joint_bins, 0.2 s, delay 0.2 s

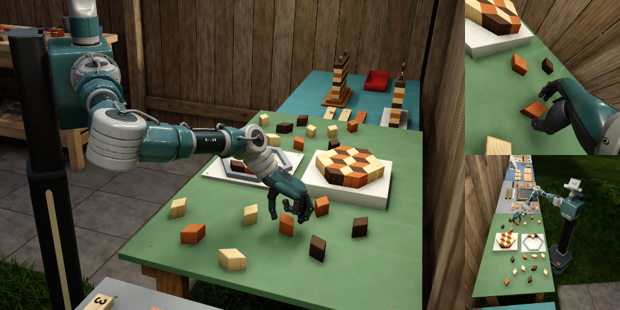R joints 92 94 -107 114 49 -54 63, 454 -453 46, 0 0 -100, 89 -46 0, 49, tips 15 15 125, 24 79 126, 7 78 126, -10 40 66, -22 39 60. Torso joints 681. Base. Camera -20 -1319 650, 32 85 -41, 94 -35 1

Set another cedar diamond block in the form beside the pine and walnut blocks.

128 128 128 128 128 128 128 130 128 128 128 128 128 128 128 128 128 128 128 128 128 128 128 128 128 128 128
